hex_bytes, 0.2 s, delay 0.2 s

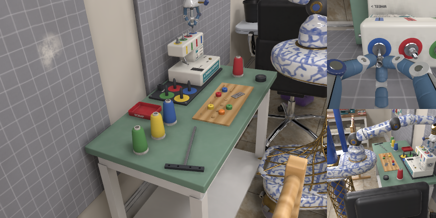R 115 455 1721, -1 100 0, -87 -1 -49, 8, tips 0 -17 146, 9 5 146, -7 5 146. Base. Camera 1470, -5 50 87, 100 10 0

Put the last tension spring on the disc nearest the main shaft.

8007FE843800800800FFF800800800800800800800800800800800800
